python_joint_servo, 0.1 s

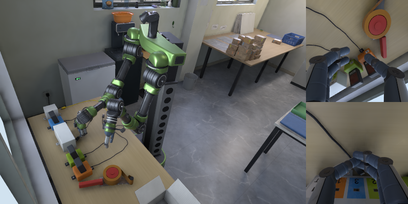R joints -44 42 56 -40 -110 -77, 562 146 825, 1 0 -100, -37 93 0, 0, tips 0 -1 140, 12 0 141, -12 2 143. L joints 23 12 139 -24 -107 -158, 434 423 1001, 12 7 -99, 49 86 12, 30, tips 0 24 145, 12 -23 147, -12 -23 147. Torso joints 551. Base. Camera 600 1173 1906, -39 -70 -60, -91 40 13
right.servo_j([-0.764, 0.732, 0.976, -0.694, -1.912, -1.348])
right.gripper.move(0.000)
right.move_thumb(0.000, -0.001, 0.140)
right.move_index(0.012, 0.000, 0.141)
right.move_middle(-0.012, 0.002, 0.143)
left.servo_j([0.407, 0.212, 2.421, -0.427, -1.871, -2.762])
left.gripper.move(0.030)
left.move_thumb(0.000, 0.024, 0.145)
left.move_index(0.012, -0.023, 0.147)
left.move_middle(-0.012, -0.023, 0.147)
torso.move(0.551)
base.move(0.000, 0.000, 0.000)

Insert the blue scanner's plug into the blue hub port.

right.servo_j([-0.761, 0.734, 0.965, -0.686, -1.909, -1.348])
right.move_thumb(0.000, 0.001, 0.137)
right.move_index(0.012, 0.002, 0.141)
right.move_middle(-0.012, 0.001, 0.141)
left.move_thumb(0.000, 0.024, 0.146)
left.move_index(0.012, -0.023, 0.146)
left.move_middle(-0.012, -0.023, 0.146)
